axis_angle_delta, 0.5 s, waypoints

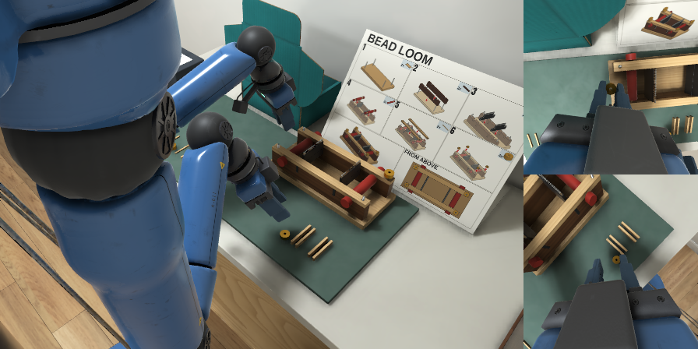R 414 -102 94, 40 -34 -85, -62 -79 2, 33. L 608 57 113, 32 -8 -94, -27 -96 -1, 18. Base. Camera -16 -481 734, 51 51 -69, 70 -72 -1

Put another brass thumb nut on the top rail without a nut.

right position: -2.2 0.6 -2.7; rotation: -0.09 -0.43 -0.90 5.7
left position: 3.5 -2.5 -0.4; rotation: -0.18 -0.09 -0.98 2.3; gripper: 0.0
base: 0.0 0.0 0.0
